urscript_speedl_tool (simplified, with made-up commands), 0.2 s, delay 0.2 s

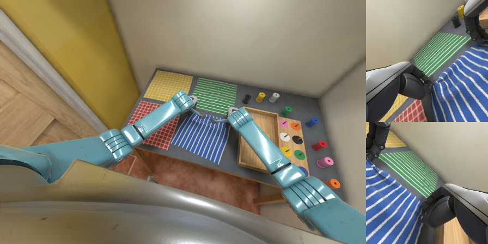R 224 625 385, 1 100 2, 35 -2 94, 16, tips 14 31 124, 22 63 126, 4 62 125. L 42 614 442, 0 100 0, -31 0 -95, 0, tips 20 -49 121, 22 -60 126, 4 -49 121. Base. Camera 1437, 0 85 53, 100 0 0

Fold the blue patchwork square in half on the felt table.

right: speedl(in_tool([0.006, 0.001, 0.022, -0.04, 0.01, 0.05]), a=5)
right: rq_move(172)
right: set_thumb([-0.001, -0.010, 0.001])
right: set_index([0.003, 0.012, -0.001])
right: set_middle([0.000, 0.012, 0.000])
left: speedl(in_tool([0.000, 0.000, 0.000, 0.00, 0.00, 0.00]), a=5)
left: rq_move(255)
left: set_thumb([0.000, 0.000, 0.000])
left: set_index([0.000, 0.000, 0.000])
left: set_middle([0.000, 0.000, 0.000])
set_base([0.000, 0.000, 0.00])
